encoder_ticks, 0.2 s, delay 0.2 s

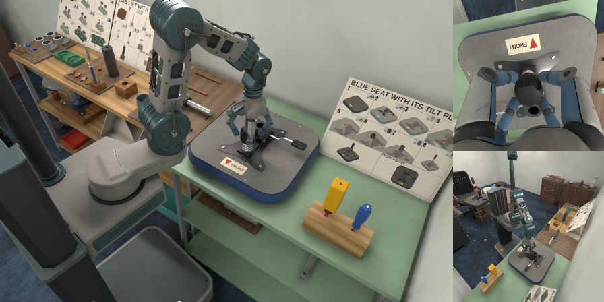R joints 16 0 5 129 0 46 -60, 499 -126 160, 0 0 -100, 72 69 0, 61, tips 0 -40 157, 41 0 158, 0 40 158, -40 0 158. Torso joints 585. Base. Camera -169 -617 921, 52 46 -72, 68 -73 2
2231,2044,2109,3511,2050,2574,1370,61,0,-40,157,41,0,158,0,40,158,-40,0,158,585,0,0,2048

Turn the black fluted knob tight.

2313,1913,2114,3504,2053,2576,881,52,0,-35,157,36,0,158,0,35,158,-35,0,158,585,0,0,2048
